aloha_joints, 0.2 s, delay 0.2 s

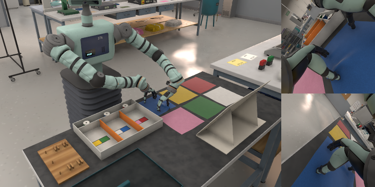R joints 65 -10 -87 61 72 -42 9, 288 260 12, 0 2 -100, 1 100 2, 71, tips 12 -3 104, 18 81 106, 4 81 105. L joints 26 48 -33 82 115 -82 -54, 421 259 12, 0 -2 -100, 0 100 -2, 71, tips 12 3 104, 18 -81 105, 4 -80 105. Torso joints 316. Base. Camera 1306 -686 856, -66 56 -50, 65 76 0
[0.461, 0.843, -0.579, 1.430, 2.002, -1.433, -0.947, 0.88, 0.012, 0.003, 0.104, 0.018, -0.081, 0.105, 0.004, -0.080, 0.105, 1.129, -0.177, -1.521, 1.073, 1.262, -0.736, 0.166, 0.88, 0.012, -0.003, 0.104, 0.018, 0.081, 0.106, 0.004, 0.081, 0.105, 0.316, 0.000, 0.000, 0.000]

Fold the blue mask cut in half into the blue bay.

[0.463, 0.834, -0.580, 1.410, 2.011, -1.438, -0.959, 0.68, 0.013, -0.001, 0.105, 0.018, -0.076, 0.105, 0.004, -0.076, 0.105, 1.126, -0.178, -1.521, 1.068, 1.264, -0.730, 0.157, 0.77, 0.013, 0.002, 0.105, 0.018, 0.078, 0.106, 0.004, 0.075, 0.106, 0.315, 0.000, 0.000, 0.000]
